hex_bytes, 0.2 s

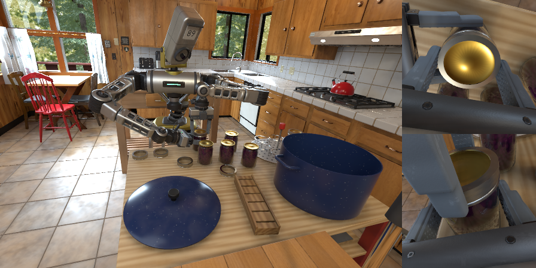R 17 424 889, 88 26 40, 42 0 -91, 67. L 16 382 888, 0 100 0, 97 0 26, 69. Base. Camera 482, 2 41 91, 100 -5 0

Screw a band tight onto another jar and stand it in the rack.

7FF7FB7FF8B38117DB8288007FD8058017EDD49797800800800
